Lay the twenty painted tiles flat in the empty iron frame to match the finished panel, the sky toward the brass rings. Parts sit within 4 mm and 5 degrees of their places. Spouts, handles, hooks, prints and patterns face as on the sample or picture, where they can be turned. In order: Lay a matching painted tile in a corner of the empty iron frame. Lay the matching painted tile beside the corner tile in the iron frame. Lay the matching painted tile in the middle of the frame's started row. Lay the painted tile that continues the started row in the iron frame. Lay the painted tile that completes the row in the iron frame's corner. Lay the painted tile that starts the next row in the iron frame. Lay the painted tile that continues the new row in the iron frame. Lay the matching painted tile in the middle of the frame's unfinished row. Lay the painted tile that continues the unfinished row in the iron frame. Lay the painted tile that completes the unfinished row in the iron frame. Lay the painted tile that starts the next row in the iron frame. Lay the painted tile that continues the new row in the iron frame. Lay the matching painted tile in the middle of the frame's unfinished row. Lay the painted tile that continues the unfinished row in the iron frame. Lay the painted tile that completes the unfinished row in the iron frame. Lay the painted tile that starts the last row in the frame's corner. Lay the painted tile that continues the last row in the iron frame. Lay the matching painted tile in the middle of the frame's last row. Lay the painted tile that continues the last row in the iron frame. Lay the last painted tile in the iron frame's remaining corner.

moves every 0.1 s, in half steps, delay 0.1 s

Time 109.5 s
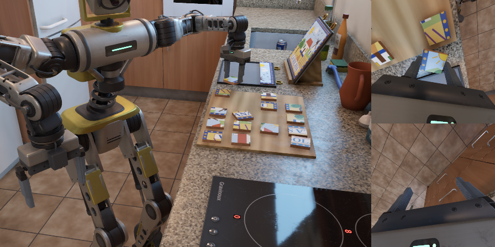C528 R431629415500600500572500569110e370555448 L550633600500600499424500565055e507591657

L540500593502426499500
L537500593500426500500
L538500594502424499500
L540498593502424499500e492500503
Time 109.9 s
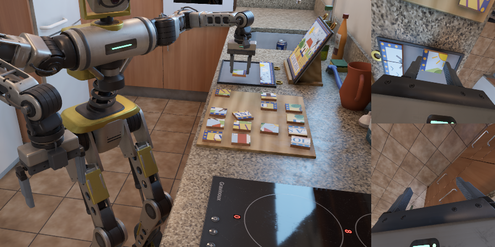C528 R431630415500600500572500569110e370554448 L559633621500600499401500512055e498588660

L540500593502424499500e498502501
L539502592502424499500e506504498
L539504592502426499500e512500497
L540508593502426499500e523496495
